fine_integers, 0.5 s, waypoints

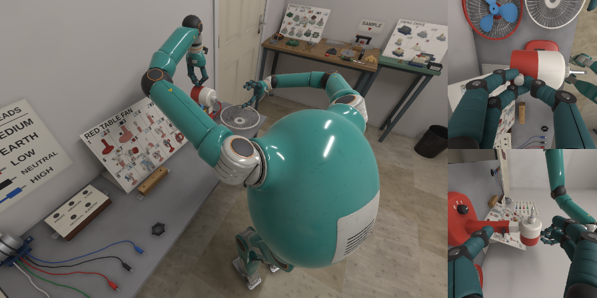R 499 -121 237, -26 97 1, -5 -3 100, 89, tips 0 -54 146, 12 53 147, -12 53 147. L 577 98 332, 8 -7 -99, -89 -45 -4, 0, tips 0 9 143, 12 -13 146, -12 5 143. Base. Camera -226 452 796, 59 -37 -71, -51 -86 2
49889,-12066,23741,3340,-20859,-21294,8944,0,-5382,14590,1151,5282,14691,-1151,5261,14679,57676,9773,33158,26531,-16421,1592,0,0,856,14338,1151,-1306,14559,-1152,475,14333,0,0,0

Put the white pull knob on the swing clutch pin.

49906,-12067,23773,3341,-20863,-21295,8972,0,-5425,14606,1151,5275,14707,-1151,5253,14695,57559,9760,33687,26581,-16445,1623,0,0,-688,13472,1151,590,13682,-1152,1367,13734,-2,-4,0
